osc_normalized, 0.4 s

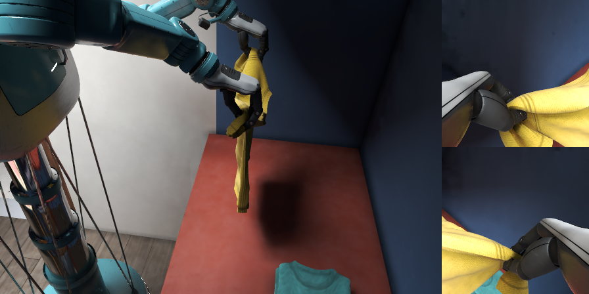R 577 13 448, 20 0 -98, 98 1 20, 0, tips 17 39 124, 21 53 126, 3 46 125. L 575 303 449, 20 0 -98, -98 0 -20, 0, tips 19 -44 123, 22 -55 127, 4 -42 122. Base. Camera 616 -622 886, -11 77 -63, 99 15 1

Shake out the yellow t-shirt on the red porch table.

[-0.061, 0.001, 0.047, 0.000, 0.000, 0.000, 1.00, 0.000, 0.000, 0.000, 0.000, 0.000, 0.000, 0.000, 0.000, 0.000, -0.055, -0.003, 0.042, 0.000, 0.000, 0.000, 1.00, 0.000, 0.000, 0.000, 0.000, 0.000, 0.000, -0.003, 0.002, 0.006, -0.001, 0.000, 0.000]
